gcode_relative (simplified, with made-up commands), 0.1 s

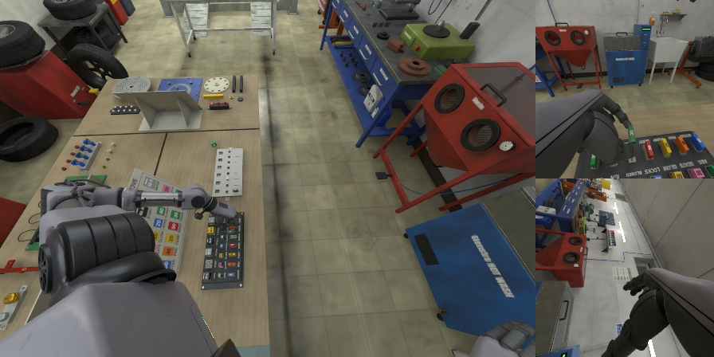R 509 -376 1270, 72 -62 -30, 67 53 52, 96, tips 15 -12 123, 26 105 124, 5 106 125, -16 106 122, -40 102 103. L 190 298 971, -31 -46 -83, -89 44 8, 13, tips 14 -27 124, 22 -65 126, 5 -44 63, -12 -43 56, -28 -40 51. Base. Camera 201 51 1763, 31 38 -87, 78 -63 0

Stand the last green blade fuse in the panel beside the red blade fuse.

T2 G91 G1 X-1.3 Y-0.1 Z-9.1 A0.4 B0.0 C0.2 S0.0
